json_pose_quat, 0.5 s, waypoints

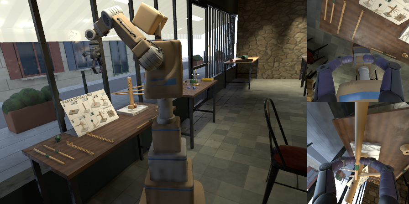R 236 -725 225, 53 16 -84, -73 60 -34, 6, tips 0 -12 130, 0 10 130. L 405 48 458, 0 0 -100, 0 -100 0, 22, tips 0 20 130, 0 -19 130. Base. Camera -133 1147 582, 17 -94 -28, -98 -16 -8
{"right": {"position": [0.236, -0.725, 0.225], "rotation": [0.281, -0.446, 0.848, -0.055], "gripper": 0.006, "thumb": [0.000, -0.012, 0.130], "index": [0.000, 0.010, 0.130]}, "left": {"position": [0.405, 0.048, 0.458], "rotation": [0.001, -1.000, 0.000, 0.001], "gripper": 0.022, "thumb": [0.000, 0.020, 0.130], "index": [0.000, -0.019, 0.130]}, "base": [0.000, 0.000, 0.000]}

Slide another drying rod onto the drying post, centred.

{"right": {"position": [0.331, -0.613, 0.225], "rotation": [0.282, -0.446, 0.848, -0.054], "gripper": 0.000, "thumb": [0.000, -0.006, 0.126], "index": [0.000, -0.001, 0.123]}, "left": {"position": [0.405, 0.049, 0.458], "rotation": [0.002, -1.000, 0.000, 0.000]}}
